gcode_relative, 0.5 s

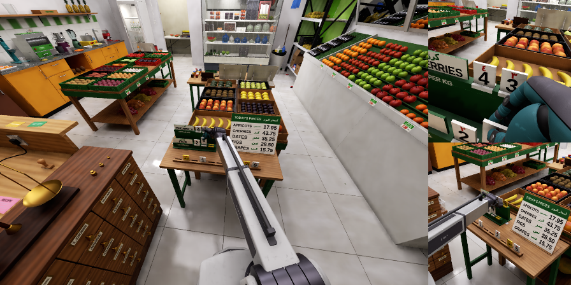R 851 265 121, 8 53 -84, 100 -9 3, 1, tips 15 39 122, 23 56 121, 6 55 123, -8 29 65, -17 31 57. Base. Camera 37 173 838, 73 1 -68, 2 -100 0

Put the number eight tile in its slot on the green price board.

G91 G1 X-1.1 Y0.4 Z-10.8 A-0.4 B-1.5 C0.3 S0.0
M100 (thumb) -0.2 -1.0 1.0
M100 (index) -0.3 -1.2 -0.1
M100 (ring) 0.2 -0.2 -0.9
